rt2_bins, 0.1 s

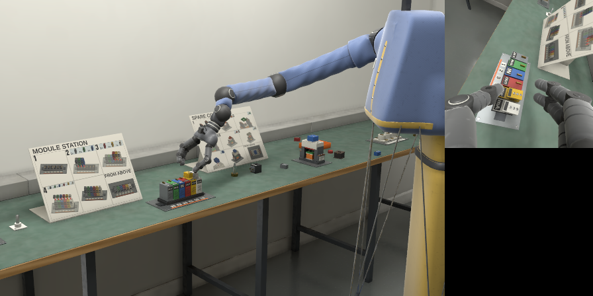R 944 121 149, 51 38 -77, 79 -57 25, 61, tips 0 -42 177, 15 41 178, -15 41 178. Base. Camera 690 2529 853, 5 -97 -25, -100 -5 1

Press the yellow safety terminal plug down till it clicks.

0 128 128 128 128 128 128 154 128 128 128 128 128 128 128 128 128 128 128 128
